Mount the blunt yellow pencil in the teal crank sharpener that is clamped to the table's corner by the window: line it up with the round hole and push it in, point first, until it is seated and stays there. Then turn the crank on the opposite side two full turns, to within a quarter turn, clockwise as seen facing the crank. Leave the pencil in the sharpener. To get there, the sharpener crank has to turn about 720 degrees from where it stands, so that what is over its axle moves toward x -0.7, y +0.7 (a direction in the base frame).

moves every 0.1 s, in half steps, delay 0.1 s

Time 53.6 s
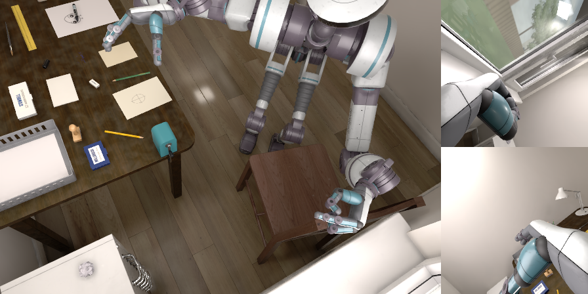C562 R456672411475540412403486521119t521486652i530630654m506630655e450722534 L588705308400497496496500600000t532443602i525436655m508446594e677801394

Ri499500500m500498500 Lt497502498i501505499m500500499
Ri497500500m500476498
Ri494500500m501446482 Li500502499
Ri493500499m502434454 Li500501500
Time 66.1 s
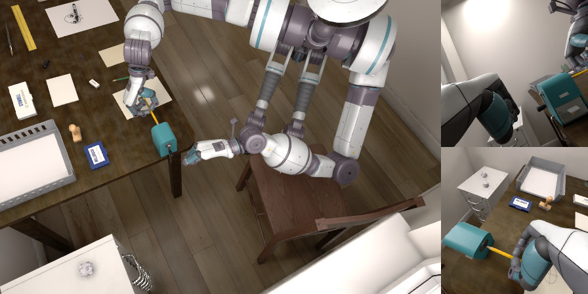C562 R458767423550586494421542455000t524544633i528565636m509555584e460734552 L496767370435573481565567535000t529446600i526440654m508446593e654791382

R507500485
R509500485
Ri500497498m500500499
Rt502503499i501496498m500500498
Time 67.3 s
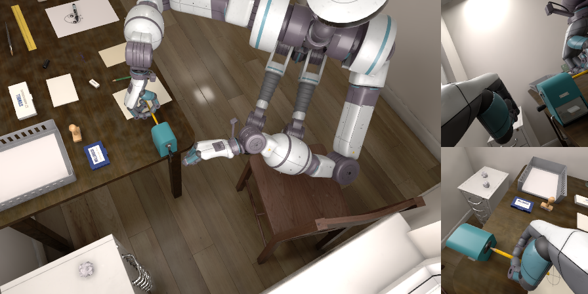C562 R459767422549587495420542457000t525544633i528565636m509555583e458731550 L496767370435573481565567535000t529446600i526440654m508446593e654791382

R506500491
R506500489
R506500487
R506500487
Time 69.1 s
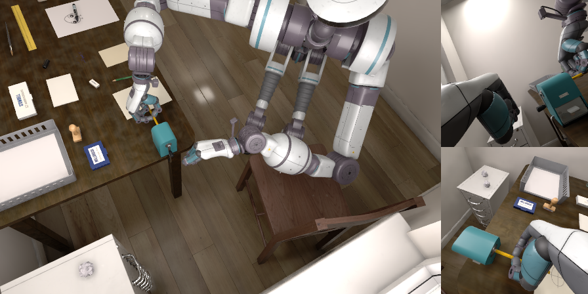C562 R461768417549587495420542457000t523545633i528565636m509556579e455727546 L496767370435573481565567535000t529446600i526440654m508446593e654791382

R512498478t504515493i504485490
R512498478t504517491i504483488
R512500478t504518491i504482488
R512500478
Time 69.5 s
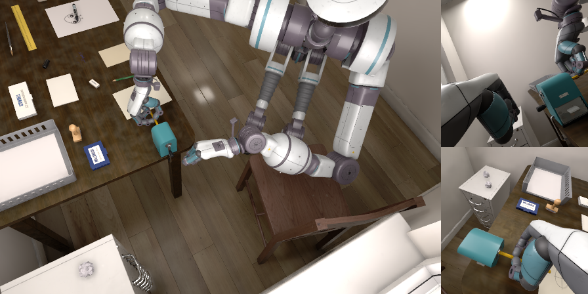C562 R463768413549587495420542457000t523546633i528565636m509556579e454724543 L496767370435573481565567535000t529446600i526440654m508446593e654791382

R512500478
R512500478
R509500481
R509500481
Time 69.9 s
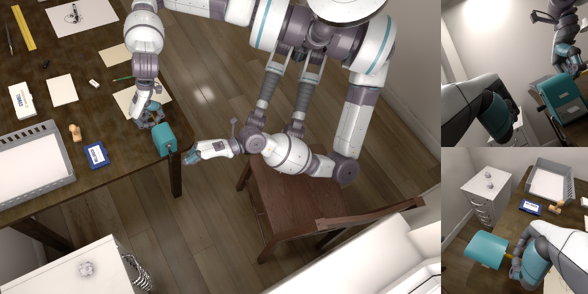C562 R465768411549587495420542457000t522546633i528565636m509556579e452722540 L496767370435573481565567535000t529446600i526440654m508446593e654791382

hold
hold
hold
Rt503509496i502490494 L500502498510502502500
Rt501500500i500499500 L500504498520504503500
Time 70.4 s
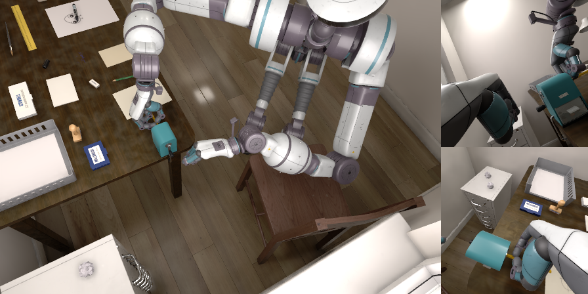C562 R465767410549587495420542457000t521546633i528565637m509556579e452721539 L496767370435574483565566536000t529446600i526440654m508446593e654791382

Rt500499500i500501500 L500504498529506507500
L500504500535508508500
Rt501499500i500502500 L498504502543508509500e511496496
R500498500t501499500 L498506502547508510500
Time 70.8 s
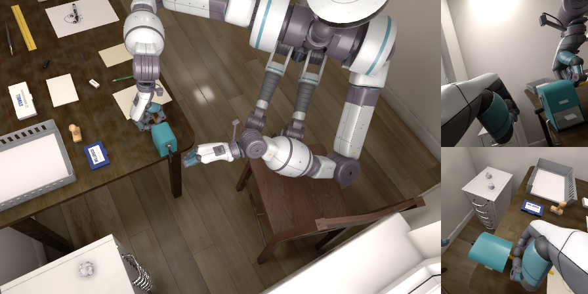C562 R466767409549587495420542457000t521544633i528567637m509556579e451720538 L496768371431572504564559549000t529446600i526440654m508446593e656791382

R492486501t500494500i499506500m500500501 L498508502549510512500
R481470505t501491500i498511499m500499506 L499510504549510512500
R469456515t502489502i499512499m500498509 L499508504549510512500
R461452530t503489502i499511499m500498509 L497508506549510510500
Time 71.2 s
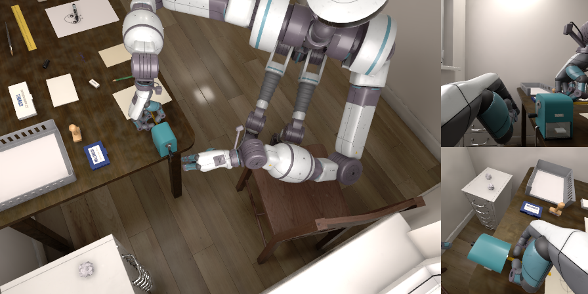C562 R463763409549587495420542457007t522538633i526575636m509555582e452721539 L496769373427562529564547561000t529446600i526440654m508446593e658791382

R456454545t502492500i499509499m500500507 L497510504547510510500
R454462557t501496499m500501505 L497512506547510510500
R455468562t500500499e522530536 L497512506547508512500
R455468562t500502500m500500502 L497510506545508511500
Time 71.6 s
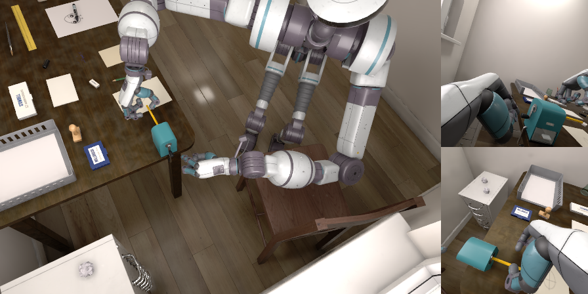C562 R453754421549587495420542457021t524529633i525586635m509554592e456729546 L495770376426540554566527571000t529446600i526440654m508446593e660791382

R458468560 L497510504539508508500
R460472556 L497508504533506507500e502500498
R471480544 L497508504524504504500e500502502
R479486529 L499506504516504503500e499504504
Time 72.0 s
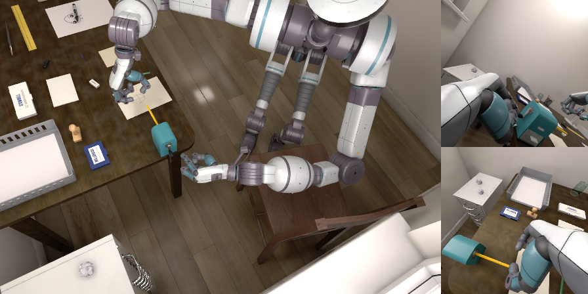C562 R445748432549587495420542457019t524530633i525586635m509554593e460734552 L494771377427522565568513572000t529446600i526440654m508446593e660792382

R487490516 L500502502510502502500
R492494509 L500502500506500501500
hold
hold
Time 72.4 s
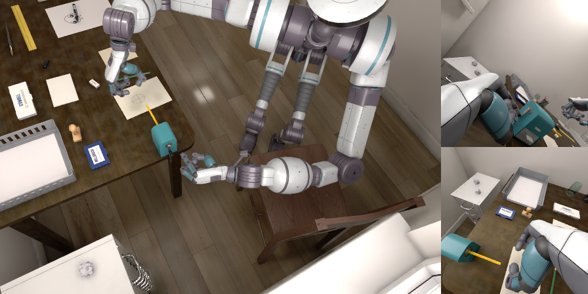C562 R443747435549587495420542457019t524530633i525586635m509554593e461735552 L494771377427518566568510572000t529446600i526440654m508446593e660792383

R500500500
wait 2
L492500509502502500500
L485502516
L482504523
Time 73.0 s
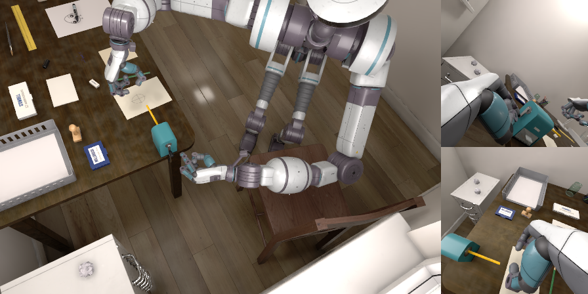C562 R443747435549587495420542457019t524530633i525586635m509554593e461735552 L492772379428517567569509572000t529446600i526440654m508446593e659793384

L484504526
L486504522
L488508512
L486516502
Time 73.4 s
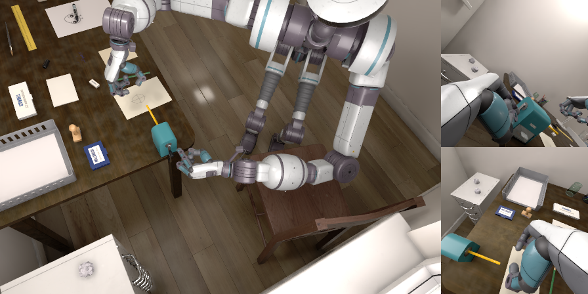C562 R443747435549587495420542457019t524530633i525586635m509554593e461735552 L490773383428517567569509572000t529446600i526440654m508446593e656794386

L481520495
L474520488
L470516483
L467508480e469488491
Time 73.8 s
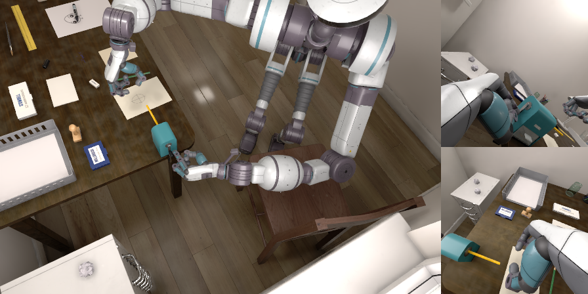C562 R443747435549587495420542457019t524530633i525586635m509554593e461735552 L485776381428517567569509572000t529446600i526441654m508446593e651794386

L466500482e467486491
L470494485e471488493
L480494489e478492496
L489494494e488494496
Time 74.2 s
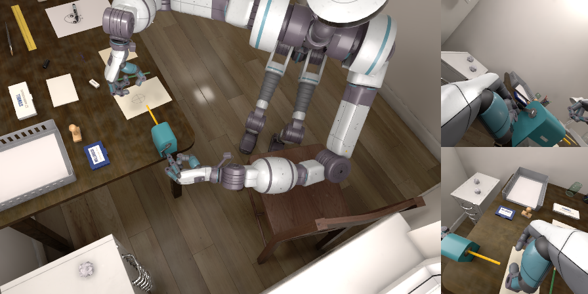C562 R443747435549587495420542457019t524530633i525586635m509554593e461735552 L479776378428517567569509572000t529446600i526441654m508446593e645792384

Li500499500
hold
hold
L491490494
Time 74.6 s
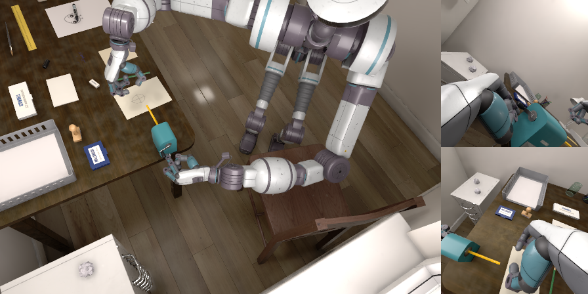C562 R443747435549587495420542457019t524530633i525586635m509554593e461735552 L479775378428517567569509572000t529446600i526441653m508446593e645791384

L484478489
L480464489
L485460493
L496454499
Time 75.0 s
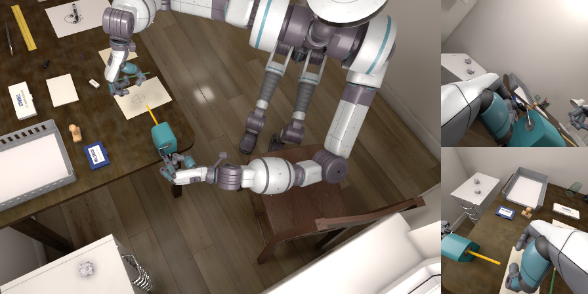C562 R443747435549587495420542457019t524530633i525586635m509554593e461735552 L475769376428517567569509572000t529446600i526441653m508446593e641788382

L506454503i499498501
L517460509
L526464514i500499500
L536474518i500501500
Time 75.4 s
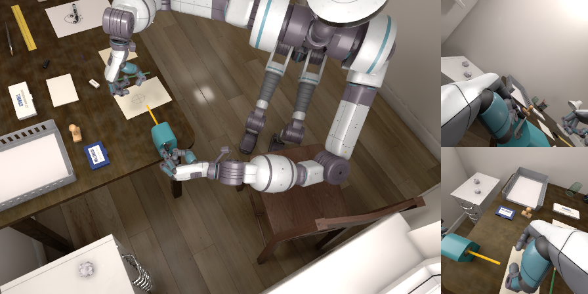C562 R443747435549587495420542457019t524530633i525586635m509554593e461735552 L478761377428517567569509572000t529445600i526439654m508446593e643787380

L539484521e537506498
L541498521i500501500
L539508521
L536522518
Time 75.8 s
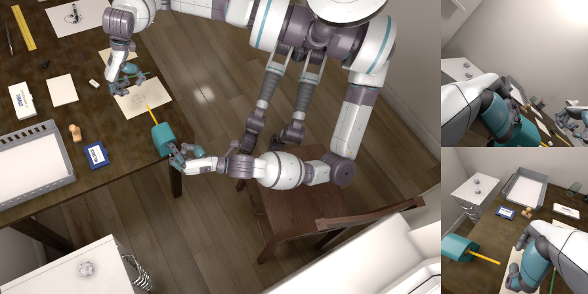C562 R443747435549587495420542457019t524530633i525586635m509554593e461735552 L487760382428517567569509572000t529445600i526439654m508446593e651789381

L528532517
L520540511
L511544506
L500546500
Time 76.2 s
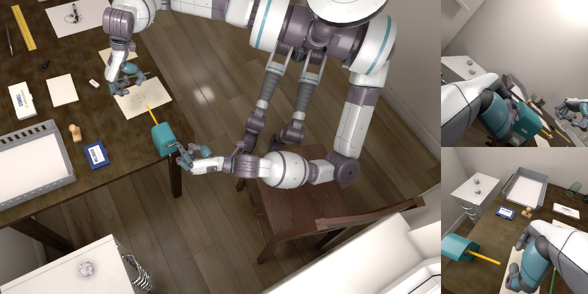C562 R443747435549587495420542457019t524530633i525586635m509554593e461735552 L491767384428517567569509572000t529445600i526439654m508446593e657793384

L489546494
L477540490e487496496
L472532485e479492494
L472520485e476492496
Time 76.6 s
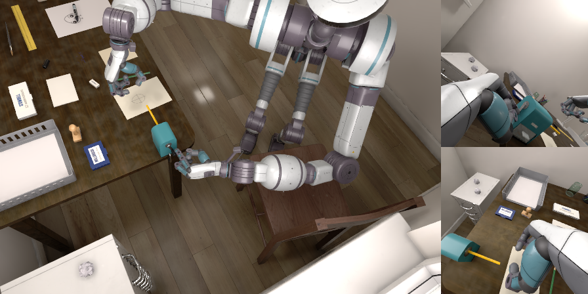C562 R443747435549587495420542457019t524530633i525586635m509554593e461735552 L487776382428517567569509572000t529445600i526439654m508446593e654792383

L476512488e478496498
Le488498498
L495502495
hold
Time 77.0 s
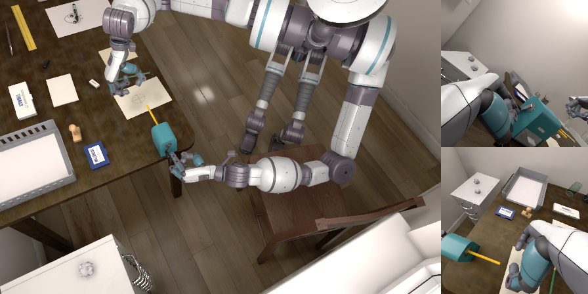C562 R443747435549587495420542457019t524530633i525586635m509554593e461735552 L484777380428517567569509572000t529445600i526439654m508446593e651792383

hold
hold
L487498494
L474496486
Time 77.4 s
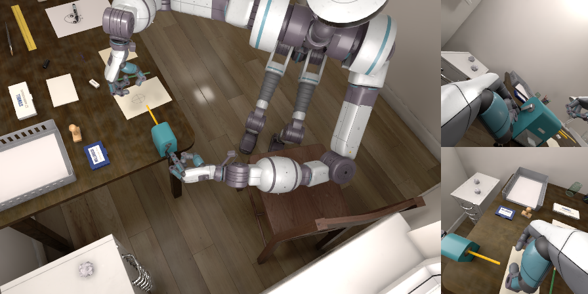C562 R443747435549587495420542457019t524530633i525586635m509554593e461735552 L482776380428517567569509572000t529445600i526440654m508446593e650791383

L464486482i500501500
L465478480
L470466485
L479458491i500501500
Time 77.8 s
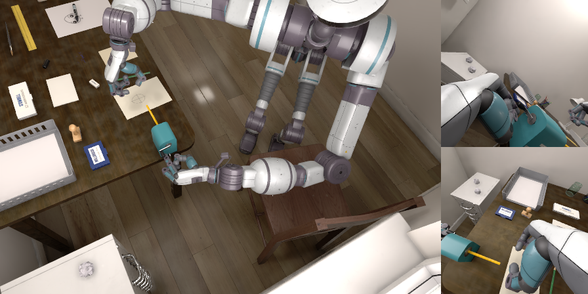C562 R443747435549587495420542457019t524530633i525586635m509554593e461735552 L476771376428517567569509572000t529445600i526440654m508446593e643788381

L493452495
L506452503i500501500e505480481
L517454509
L528460515
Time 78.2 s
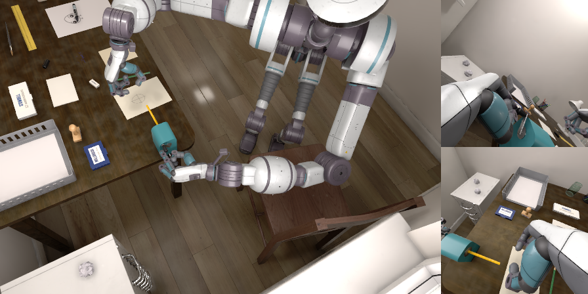C562 R443747435549587495420542457019t524530633i525586635m509554593e461735552 L477763376428517567569509572000t529446600i526441654m508446593e643784378

L536474518
L541486521
L543500523
L543510523
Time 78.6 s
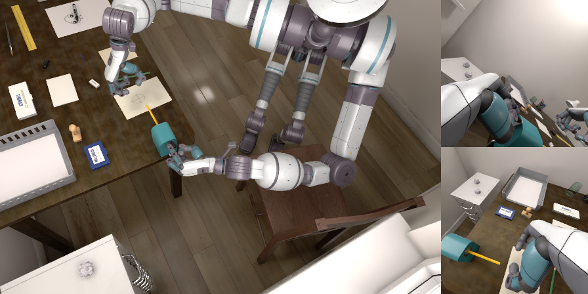C562 R443747435549587495420542457019t524530633i525586635m509554593e461735552 L486759381427518567569509572000t529445600i526441653m508446593e650787379

L535524520
L528536515
L516544511e527510508
L507550505e517506505
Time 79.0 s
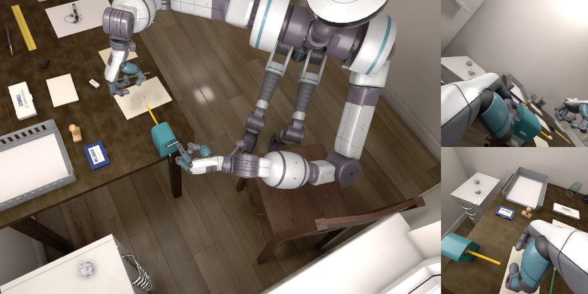C562 R443747435549587495420542457019t524530633i525586635m509554593e461735552 L491767384428517567569509572000t529445600i526441653m508446593e657791381

L495548495e504500501
L483544491e492498499
L478532488
L482522489
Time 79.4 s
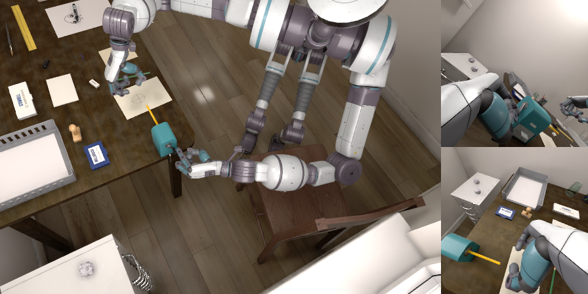C562 R443747435549587495420542457019t524530633i525586635m509554593e461735552 L488774383428517567569509572000t529445600i526441653m508446593e656790381

L491510490
L501502492
L512496488
L521494483
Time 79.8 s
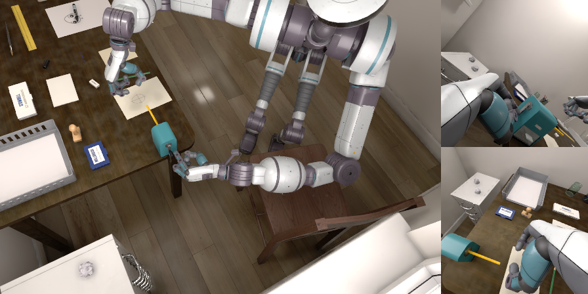C562 R443747435549587495420542457019t524530633i525586635m509554593e461735552 L489775380428517567569509572000t529445600i526441653m508446593e656790381

L535490485
L548486494
L559482498e558494493
L561480496e560490492
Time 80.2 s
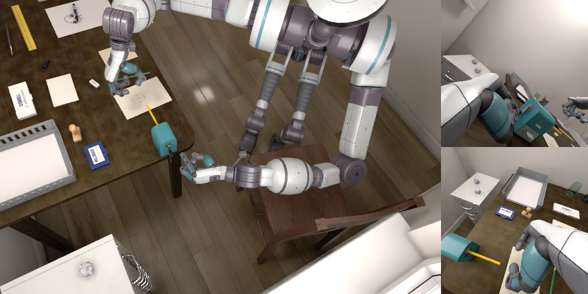C562 R443747435549587495420542457019t524530633i525586635m509554593e461735552 L497773379428517567569509572000t529445600i526441653m508446593e664789380

L554482495e554490495
L541488497e541494499
L522492500
L508498499
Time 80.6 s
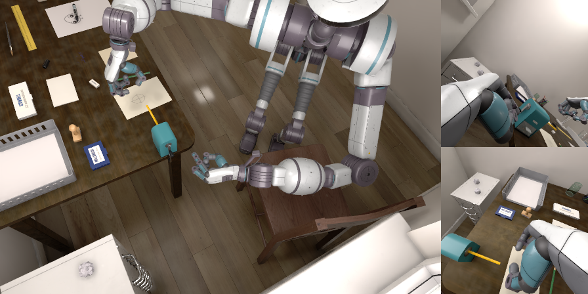C562 R443747435549587495420542457019t524530633i525586635m509554593e461735552 L506770378428517567569509572000t529445600i526441653m508446593e673788379

hold
L500500500
hold
hold
